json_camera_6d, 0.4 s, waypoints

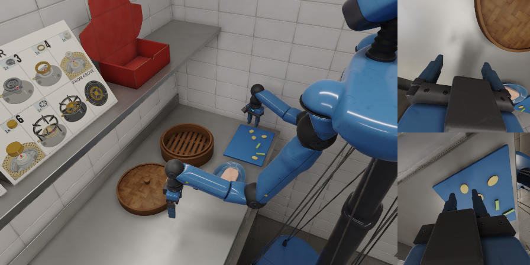R 322 -56 1750, 1 77 64, 74 42 -52, 39. L -99 307 1248, -4 76 65, 20 -63 75, 94. Base. Camera 1155, -1 -77 -64
{"right": {"position": [0.322, -0.056, 1.750], "rotation": [0.673, -0.477, 0.566, 0.740, 0.423, -0.523], "gripper": 0.039}, "left": {"position": [-0.099, 0.307, 1.248], "rotation": [-0.979, -0.158, 0.127, 0.199, -0.629, 0.752], "gripper": 0.094}, "base": [0.000, 0.000, 0.000]}

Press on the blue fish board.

{"right": {"position": [0.319, -0.036, 1.759], "rotation": [0.685, -0.471, 0.555, 0.728, 0.432, -0.532], "gripper": 0.039}, "left": {"position": [-0.099, 0.307, 1.248], "rotation": [-0.979, -0.158, 0.127, 0.199, -0.629, 0.752], "gripper": 0.094}, "base": [0.000, 0.000, 0.000]}
